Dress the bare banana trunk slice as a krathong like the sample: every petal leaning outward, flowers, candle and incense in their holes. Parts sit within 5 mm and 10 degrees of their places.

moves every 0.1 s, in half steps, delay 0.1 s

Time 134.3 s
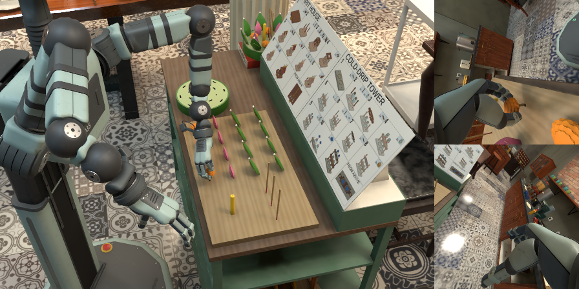C543 R468694400499600500597501477081t513490603i518589604m503590605r489590602e421623459 L484783529533594493522499598026t513481605i520443605m505442605r492466553e478672574

L498420557500484500500e458420548
L500436585500480500500e452436560
L503456603500478500500
L506476610500478500500
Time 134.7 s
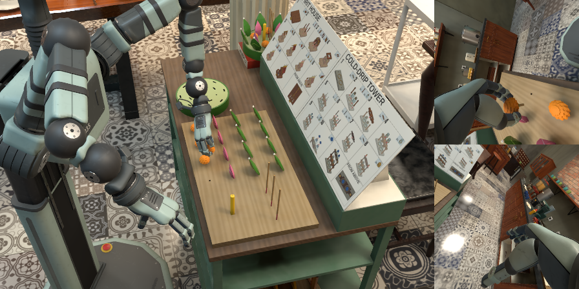C543 R468693400499600501597501477081t513490603i518589604m503590605r489590602e421623459 L485769545534594497509500600026t513481604i520443605m505442605r492466553e468658586

L504488611500478500500
L504492611500480500500
L504494611500480500500
L503494613502478499500
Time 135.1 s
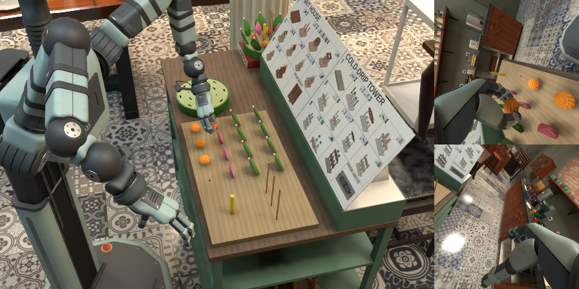C543 R468694400499600500597501477081t513490603i518589604m503590605r489590602e421623459 L486768566534594501496500600026t513481604i520443605m505442605r492466553e461656595

L503494613503478501500
L504494611502478499500
L504494611500478500500
L503494613500478500500
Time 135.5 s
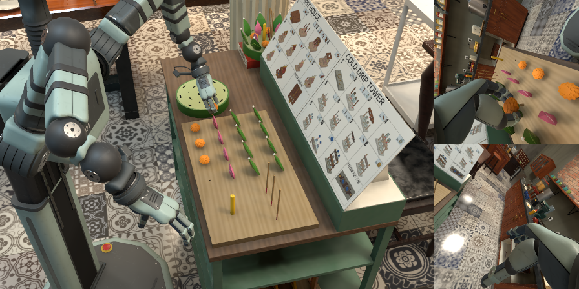C543 R468693400499600500597501477081t513490603i518589604m503590605r489590602e421623459 L487767590533594507480500598026t513481604i520443605m505442605r492466553e453656603

L503494613502478499500
L504496611502478499500
L504498611500478500500
L503508610500478500500
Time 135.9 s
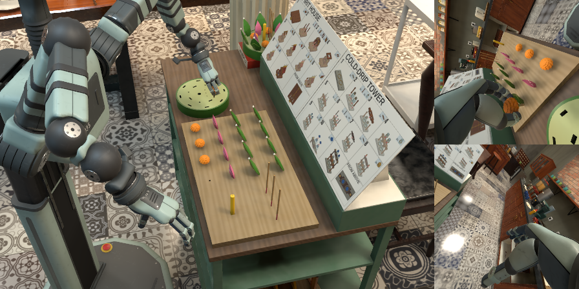C543 R468693400499600500597501477081t513490603i518589604m503590605r489590602e421623458 L488766617531594513463500593026t513481604i520443605m505442605r492466553e445662613

L504522607502478499500
L502540591502478499500
L502556567502482499500
L501558540502488499500
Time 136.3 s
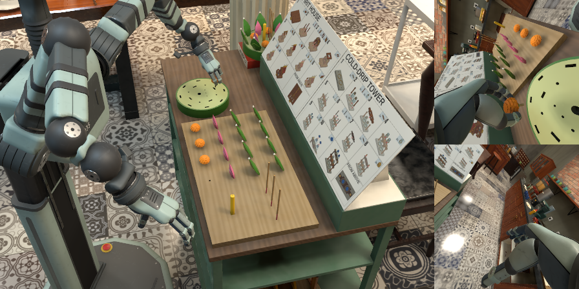C543 R468693400499600500597501477081t513490603i518589604m503590605r489590602e421623458 L489774636529594517449500586026t513481604i520443605m505442605r492466553e438676620

L498546518
L498526504
L496510498
L498500497
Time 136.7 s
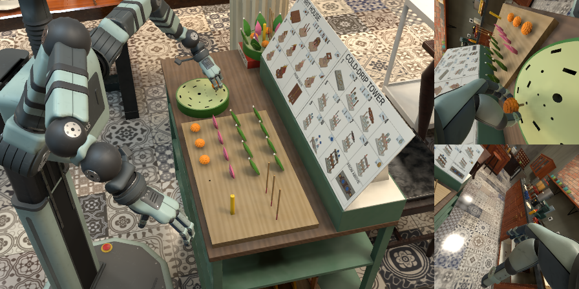C543 R468693400499600500597501477081t513490603i518589604m503590605r489590602e421623458 L489781639529594518447500585026t513481604i520443605m505442605r492466553e435683622

hold
hold
hold
L495502493508500497500t499498500m500502499r500499499
L495508489514500493500
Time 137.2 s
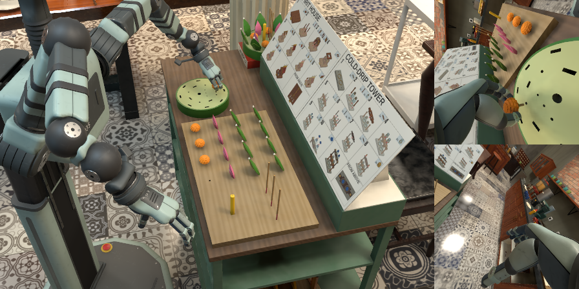C543 R468693400499600500597501477081t513490603i518589604m503590605r489590602e421623458 L489782639530593520447498585026t513481604i520443605m505442605r492466553e435682622

L496510491513500494500
L498506497
L499504498
L497504499
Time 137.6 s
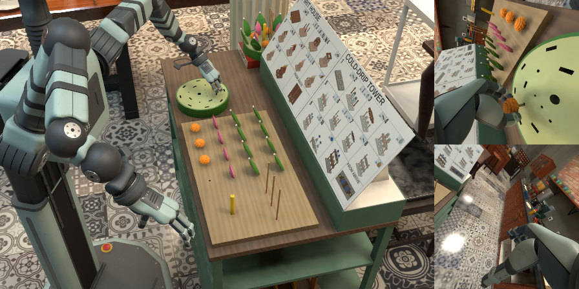C543 R468694400499600500597501477081t513490603i518589604m503590605r489590602e421623458 L488783638532591525447495585026t512481604i520443605m505443605r492465552e436682622

L497504499
hold
hold
hold
hold
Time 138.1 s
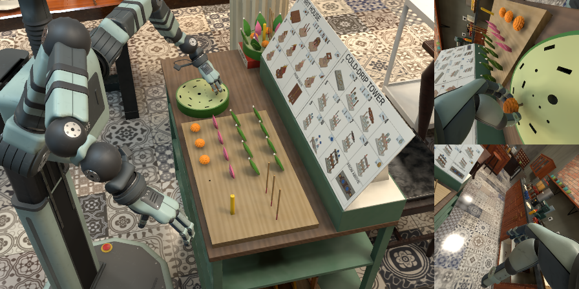C543 R468693400499600500597501477081t513490603i518589604m503590605r489590602e421623458 L488784638532591525447495585026t512481604i520443605m505443605r492465552e436683622

L496502498502500499500
L496506498503500498500
L496510498504500499500
L498510497504500499500
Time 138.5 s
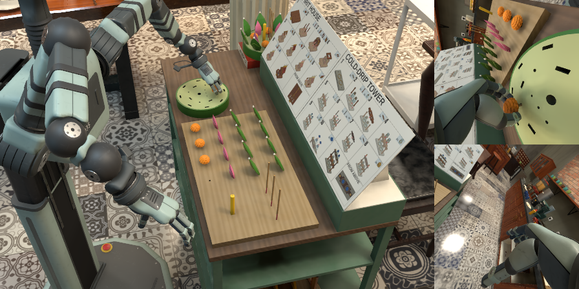C543 R468693400499600500597501477081t513490603i518589604m503590605r489590602e421623458 L488786638533591526447494585026t512481604i520443605m505443605r492465552e435683622

L498508497
L499506498
L497504499
L497502499m500501500
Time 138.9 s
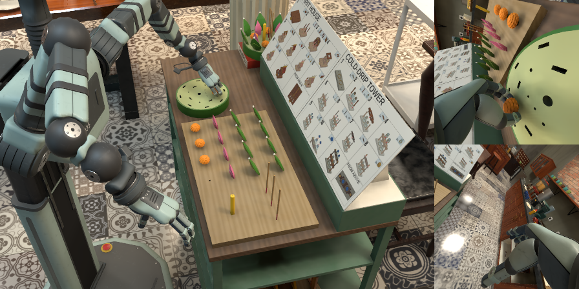C543 R468693400499600500597501477081t513490603i518589604m503590605r489590602e421623458 L488788638533590528447493585026t512481604i520443605m505443605r492465552e434685622

Lt500499500
Lt500501500i500499500m500499500
hold
Lt500501500i500498500m500499500
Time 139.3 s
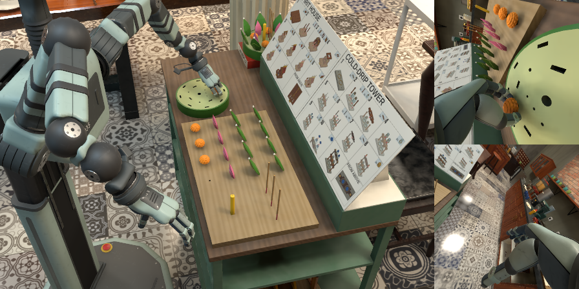C543 R468693400499600500597501477081t513490603i518589604m503590605r489590602e421623458 L488788638533590528447493585027t512482604i520443605m505442605r492465552e434685622

Lt500502500i500498500m500499500
Lt500504500i500496500m500497500
Lt500507500i500492500m500492500r500500501
Li500492500m500492500r500501502
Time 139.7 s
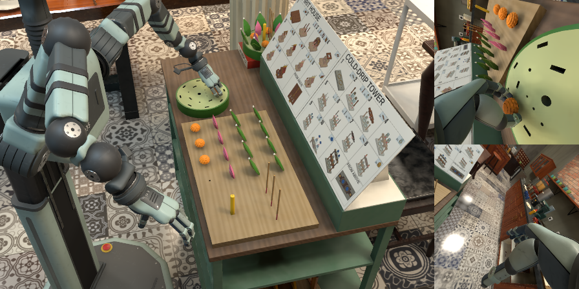C543 R468693400499600500597501477081t513490603i518589604m503590605r489590602e421623458 L488788638533590528447493585034t512485604i520439605m505438605r492465552e434685622

hold
Lr500501502
hold
L498494497
L493482493e503484498
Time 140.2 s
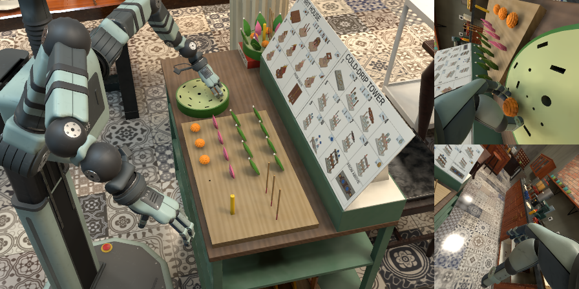C543 R468693400499600500597501477081t513490603i518589604m503590605r489590602e421623458 L488788638533590528447493585044t512489604i520433605m505432605r492467555e434685622

L485468486
L477466463498500501500
L467474438497500502500
L461486420496500501500
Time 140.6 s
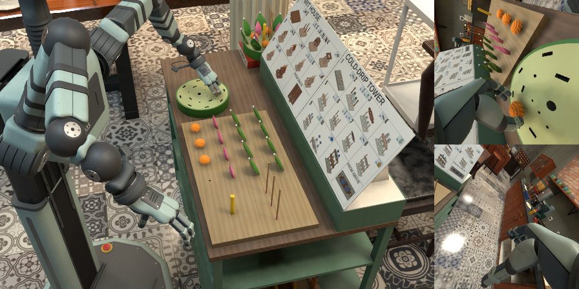C543 R468693400499600500597501477081t513490603i518589604m503590605r489590602e421623458 L485783632532591527447493585044t512489604i520433605m505432605r492467555e439676620

L459494409494500502500
L458500405494500502500
L460502404495500503500e505484494
L459502402493500505500e501492497
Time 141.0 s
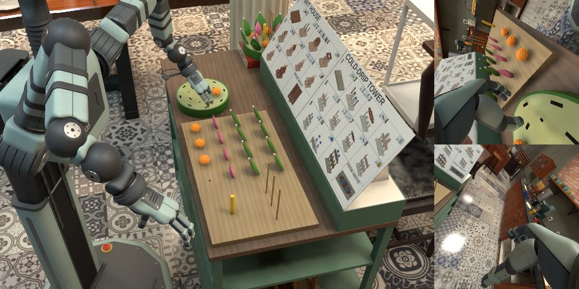C543 R468694400499600500597501477081t513490603i518589604m503590605r489590602e421623458 L477782613531592524447496585044t512489604i520433605m505432605r492467555e442671617

L460502404492500503500e500500500
L464502413494500502500
L470504426494500502500
L478508447
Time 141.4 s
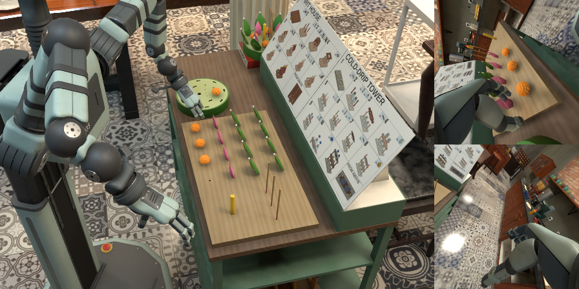C543 R468693400499600500597501477081t513490603i518589604m503590605r489590602e421623459 L470783594529593520447498585044t512489604i520433605m505432605r492467555e442672617

L487510467
L494506485
hold
hold
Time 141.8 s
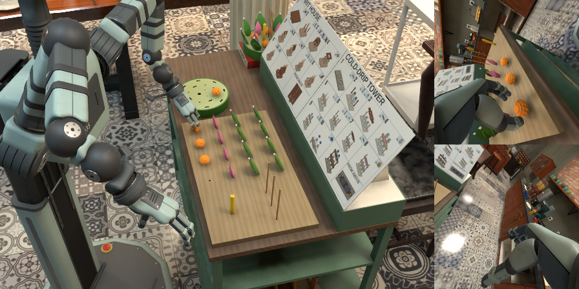C543 R468693400499600500597501477081t513490603i518589604m503590605r489590602e421623459 L467785588529594519447499585044t512489604i520433605m505432605r492467555e441674618

hold
L500508500
L504516502
L505524504
L508526504t500497500i500501500m500501500
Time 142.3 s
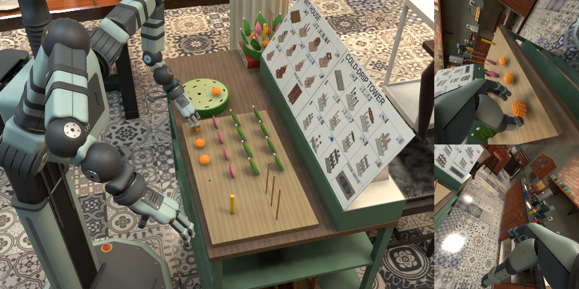C543 R468694400499600500597501477081t513490603i518589604m503590605r489590602e421623459 L468787589529594519447499585044t512489604i520433605m505432605r492467555e439677620

L506524505
L505518504t501496500r500500499
L501510502t500498500i500502500m500502500r500500501
Lt500497500i500501500m500501500r500499500
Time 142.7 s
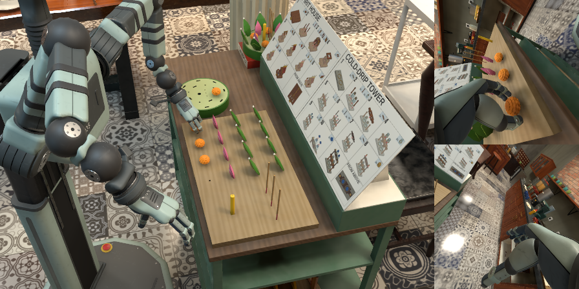C543 R468693400499600500597501477081t513490603i518589604m503590605r489590602e421623459 L470792590529594519447499585041t512487604i520434605m505433605r492467555e437681621

Lt500500501r500500501
Lt500498500i500501500m500501500
Lt500498500r500500499
Lt500497499i500503500m500503500r499500500
Lt500495499i500504500m500505500
Lt500496500i500504500r500500501
